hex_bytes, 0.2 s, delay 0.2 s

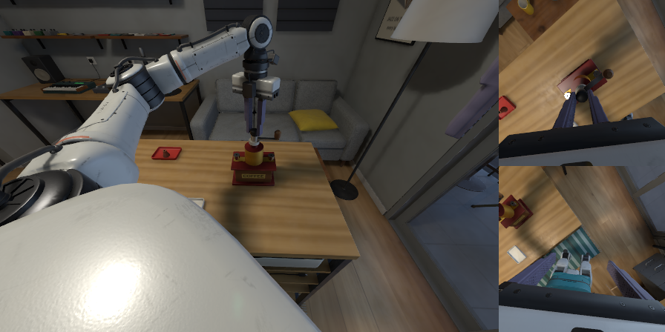R 247 73 92, 0 100 0, 68 0 -73, 128. L 17 286 500, 0 100 0, 86 0 -51, 29. Base. Head 47 42. Camera 507, 0 67 74, 100 0 0

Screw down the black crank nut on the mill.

8008008008008008000007FE7FF8047F8803D81FFF800800800800800
